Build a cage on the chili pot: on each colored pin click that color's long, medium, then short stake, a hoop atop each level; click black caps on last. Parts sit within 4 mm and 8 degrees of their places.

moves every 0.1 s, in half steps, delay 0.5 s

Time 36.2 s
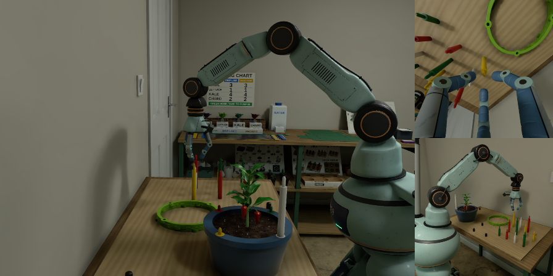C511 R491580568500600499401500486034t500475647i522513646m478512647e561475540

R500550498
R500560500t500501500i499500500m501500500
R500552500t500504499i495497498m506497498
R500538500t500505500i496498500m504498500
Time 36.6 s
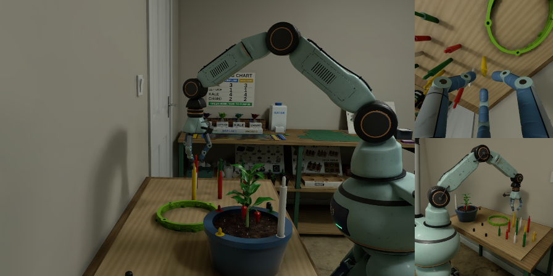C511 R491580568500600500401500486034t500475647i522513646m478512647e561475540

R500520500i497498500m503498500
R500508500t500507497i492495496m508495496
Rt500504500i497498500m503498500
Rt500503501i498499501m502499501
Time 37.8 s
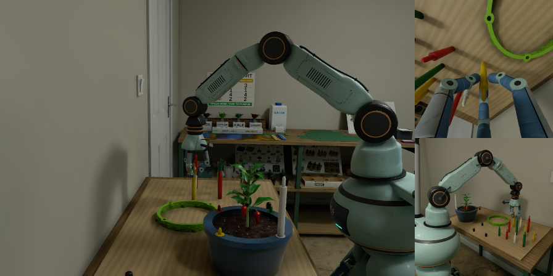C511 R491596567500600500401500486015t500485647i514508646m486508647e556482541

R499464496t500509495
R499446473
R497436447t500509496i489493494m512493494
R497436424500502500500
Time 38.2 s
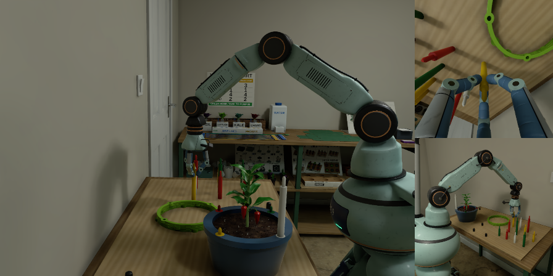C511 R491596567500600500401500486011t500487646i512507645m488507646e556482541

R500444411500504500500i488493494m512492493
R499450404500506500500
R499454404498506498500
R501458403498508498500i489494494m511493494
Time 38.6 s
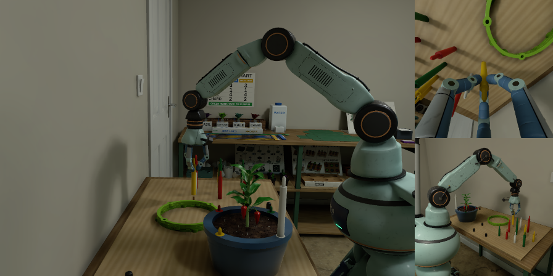C511 R491588565500600500401500486011t500487646i512507645m488507646e559478539

R502462401498508500500
R504464399498508500500t500508496i491495495m510494494
R506464399500510500500t500507497m509495495
R508466400500510500500i492495496
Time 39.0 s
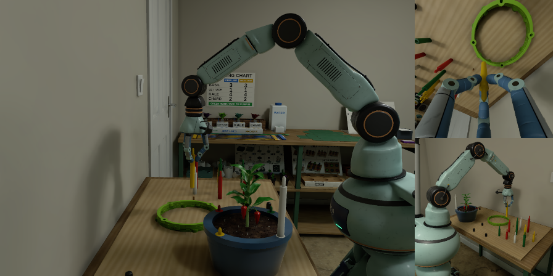C511 R490575546499600501401499489011t500487646i512507646m488507646e564469529

R508468398498508500500
R508470398498508500500t500507497i493496496m508495496
R512474399498508500500t500506497
R515476397498508500500i493496496m507495496
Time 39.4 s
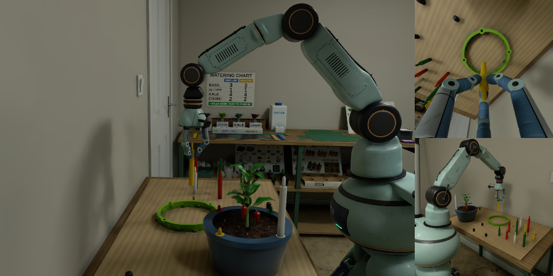C511 R491566522500600500400500496011t500487646i512507646m488507646e569463518

R516478399498510500500i494496496
R518480398498510500500m507496496
R523484396498508498500
R527490397500508500500t500507497i492495496m509495495
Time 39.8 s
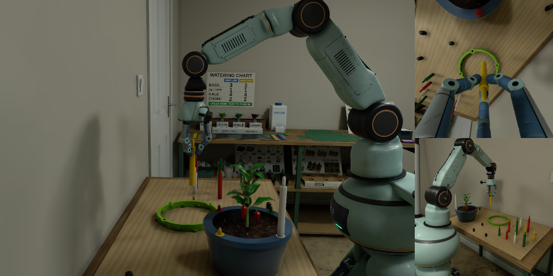C511 R492559502499600501400499502011t500487646i512507646m488507646e571462512

R531494398500510500500t500509496i490494495m510493494
R536502401498510500500m511493494
R541510408498508500500
R542522426498506500500m510493494
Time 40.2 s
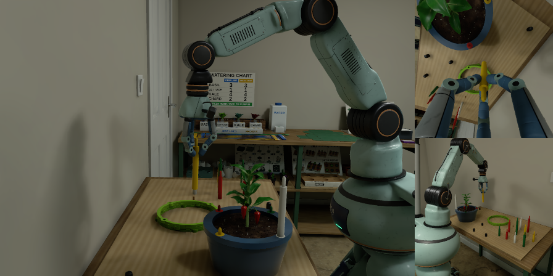C511 R496554479499600500400499509011t500487646i512507645m488507646e574461504

R536534446498506500500t500508496
R524534470
R512528488i491495495m509494495
R505516497
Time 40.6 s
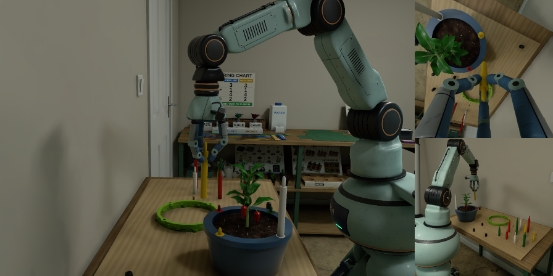C511 R502553457500600501401500516011t500487646i512507645m488507646e575462495

hold
hold
R502502490500500498500
R503506482
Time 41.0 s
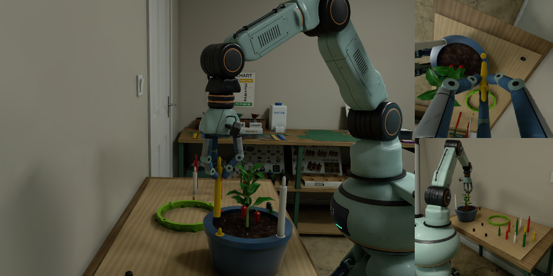C511 R510559444500600500402500520011t500487646i512507645m488507646e576463490

R502512486
R501514496t500510495i489493494m512493493
R500516500t500516491i481489488m520488487
R500520502t500520489i477486484m524486483
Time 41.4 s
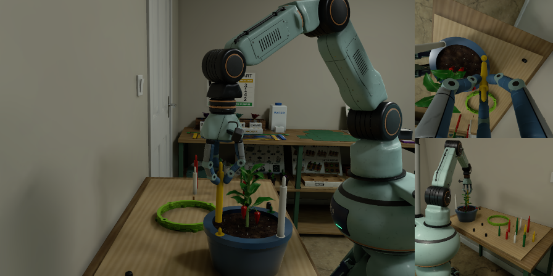C511 R511561444500600500402500520011t500487646i512507645m488507646e576463489

R500522500t500520488i477486483
R500524500
R500528500t500517490i480488486m521487485
R500528500t500513493i485491490m516490489
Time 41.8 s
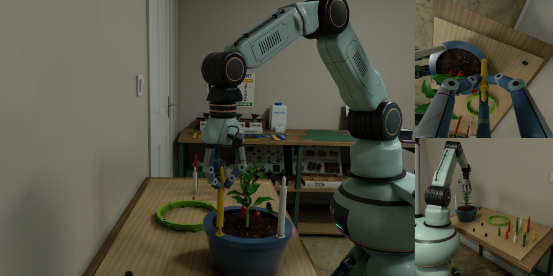C511 R511564441501600500402501520011t500487646i512507645m488507646e575465488

R500528500t500515492i482489488m519489487
R500524500t500517491i480488487m522488486
R500510500t500519490i477487485m524486484
R500496500t500519489
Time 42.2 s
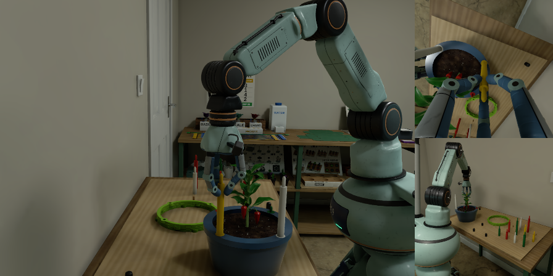C511 R511568441501600500402501520009t500488646i511507645m488507646e573466487

R500496500
Ri477486484
Rt500517491i480488487m521487486
Rt500513493i484490490m517490489
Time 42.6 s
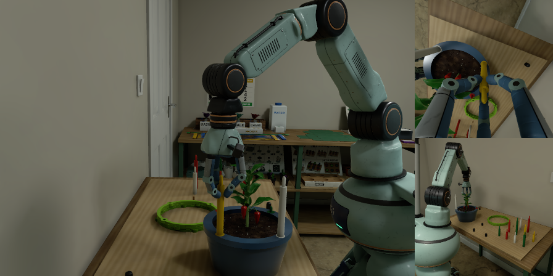C511 R511569441500600500402500520009t500488645i511507644m489507644e573467487

hold
R500496500
R500494500
Rt500514492i482489488m519489488
Rt500516491i480488486m521488486
Rt500518489i478487484m523486483
R500494500t500519488i477486483m524486482
Rt500515492i482489488m519489488
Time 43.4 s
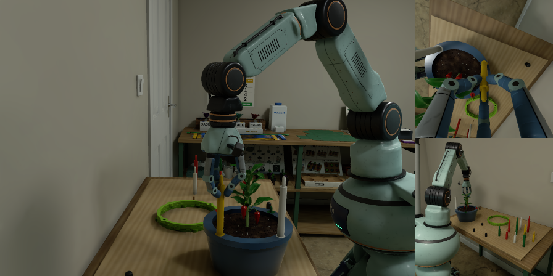C511 R511568441501600500402501520010t500488646i511507645m488507646e574466487

R500496500t500505498i494496497m507496497
Rt500499500i501501500m499501500
R500498500t500497500i503502500m497502500
Rt500495499i504502499m496502499
Rt500489500i509505500m491505500
Ri507504501m493504500
Rt500494501m495503501
R500494500i502501501
R500478500
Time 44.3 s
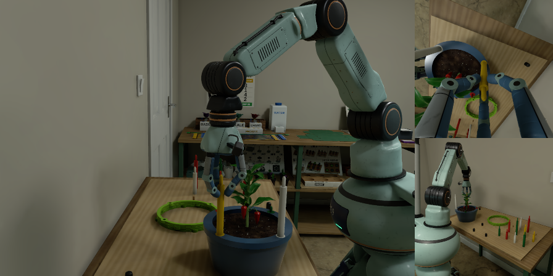C511 R511568441501600500402500520015t500485646i513508645m486508646e574466487

R498454500
R494426501500502502500i501500500
R474422499497502504500
R438450495495502505500
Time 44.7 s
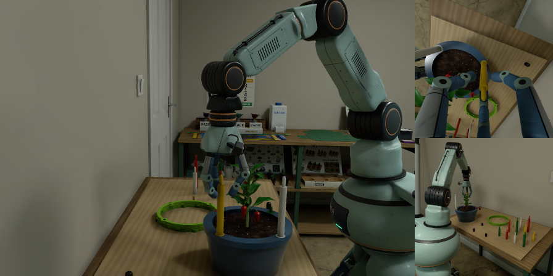C511 R511568441501600500402501520033t500475646i520512646m479512646e574466487

R408488492495504507500
R399526488494504509500
R406552489492504511500
R416568491492504511500
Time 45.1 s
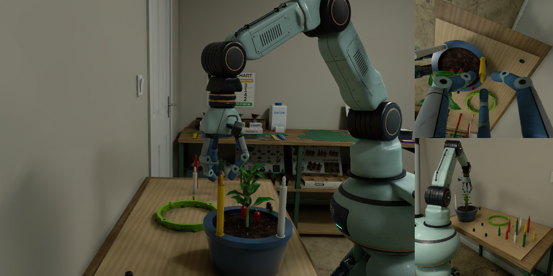C511 R508554441499600499402499521034t500475647i521512646m478513646e576463489

R424578492494504513500
R430590493494504513500
R436594493492504513500
R444598494492504513500
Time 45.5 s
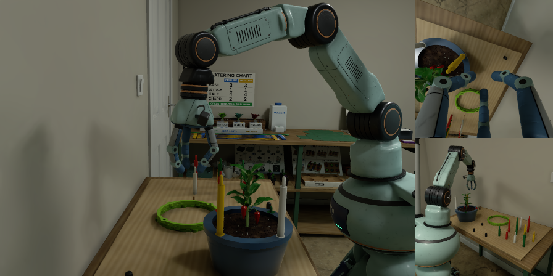C511 R488557439493600494403495524034t500475647i522512646m478513646e565475486

R452602495494502511500
R458604496497502508500
R464604496497502506500
R474594497
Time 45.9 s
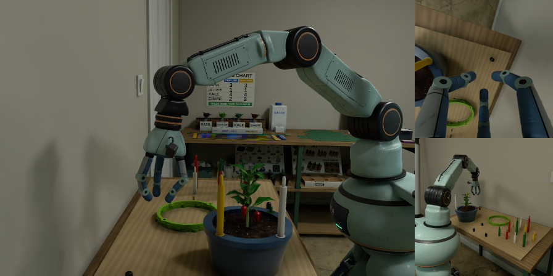C511 R474573437486599491404489527034t500475647i522512646m478513646e557485483

R486576498
R494552499
R498532500
hold
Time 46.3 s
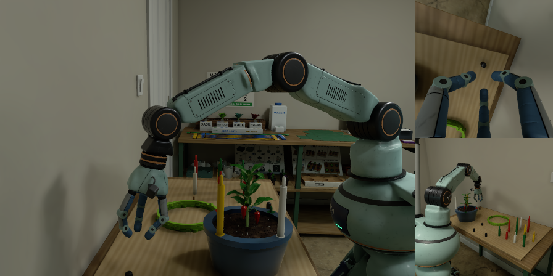C511 R463597436480597487406485529034t500475647i522512646m478513646e548505481

R500504500
hold
hold
R496516497
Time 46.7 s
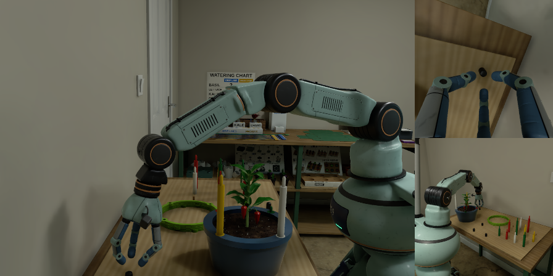C511 R461608436479597487406484529034t500475647i522512646m478513646e546514480

R492530497t500501500
R492536497t500505498i495497498m505497498
R492534497t500505500i496498500m504498500
R496522497t500504500i492496500m508495500
R498508498t500503501i498499501m502499501
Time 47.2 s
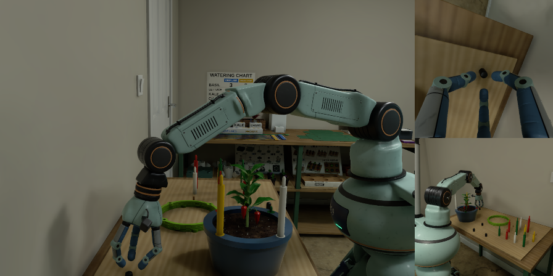C511 R460611435479597487406484529034t500475647i522512646m478513646e545516480

Rt500504500i497498500m504498500
Rt500505500i497498500m503498500
Rt500504499i494497498m506496498
Rt500511495i485492492m515491492
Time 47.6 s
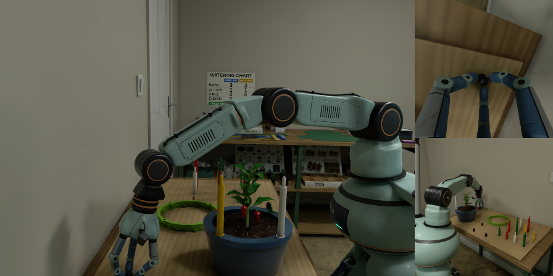C511 R459617435479597487406484529026t500479646i518510646m482511646e544523479

Rt500515491i480488487m521488486
Rt500514493i483490490m518490489
Rt500512494i484492491m517490490
Ri483492490m517489489
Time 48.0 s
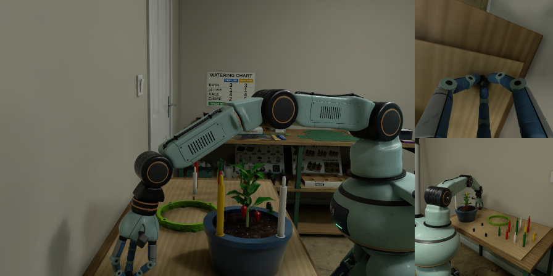C511 R459618435479597487406484529016t500484646i514508646m486508647e544524479

R500498500t500513493
R501484504i484492491
R506466513
R517454540
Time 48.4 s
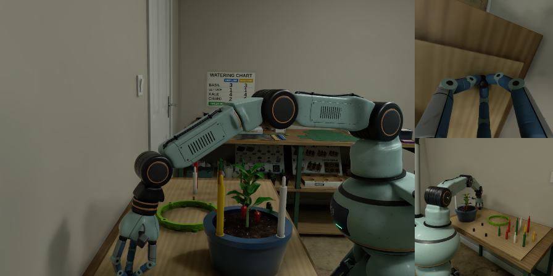C511 R459618435479597487406484529012t500486645i512506645m488507645e544524479

R528452570500498500500
R537456588500492498500
R542464593500488498500
R544470595500484498500
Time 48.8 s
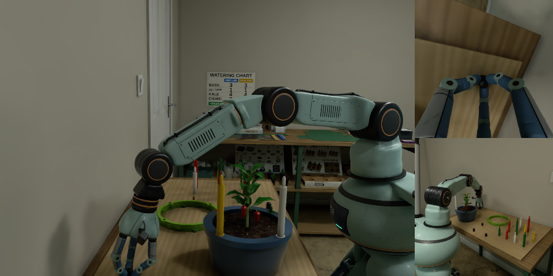C511 R459614436479597487406484529012t500486645i512506645m488507646e545519480

R545474598503480496500
R547478598503476496500
R548482596503474496500t500512494i484493491m516489490
R550486596503474494500
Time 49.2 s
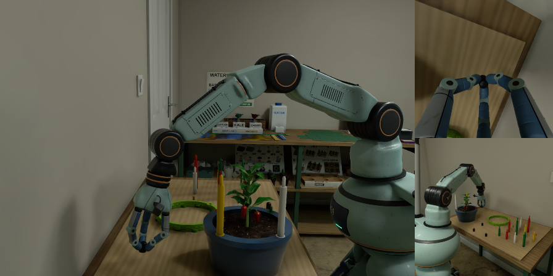C511 R466605451479597486405484526012t500486645i512506645m488507646e547502487

R552488597503476494500
R552490595503476496500
R554492593503474496500
R556496593503474496500
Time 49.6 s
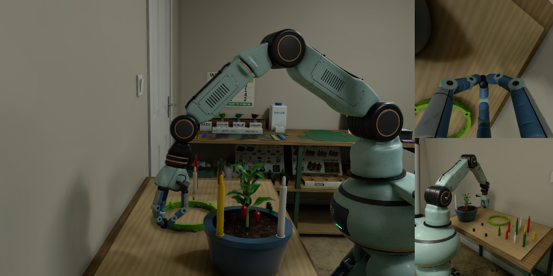C511 R477600472483597483402484510012t500486645i512506645m488507646e552485499

R558498594503476496500
R563502591503476496500
R564506587502474498500
R566512585504474499500
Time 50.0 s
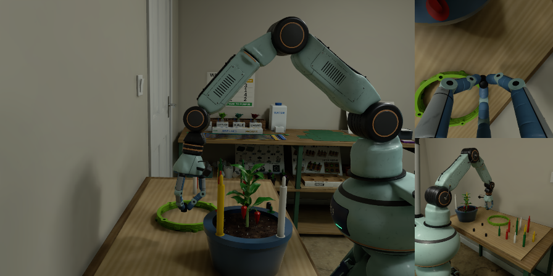C511 R489597493488598482401486491012t500486645i512506645m488507646e557476510

R571518582505476497500
R574526574505476497500
R575536566502476498500
R568550551502480498500
